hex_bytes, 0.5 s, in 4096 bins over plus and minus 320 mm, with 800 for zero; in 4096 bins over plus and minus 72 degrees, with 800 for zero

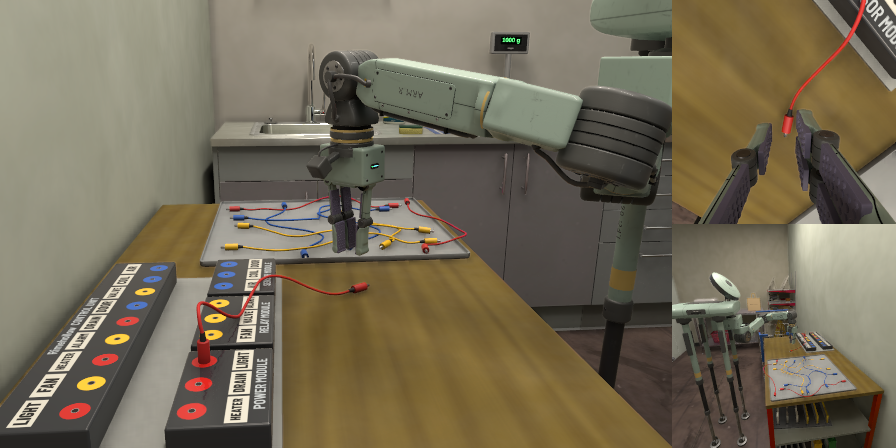R 27 265 864, 2 100 2, -74 0 67, 22. Base. Camera 357, 0 27 96, 100 0 0

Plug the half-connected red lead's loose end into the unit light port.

7E680C8778017EB7ECD11800800800
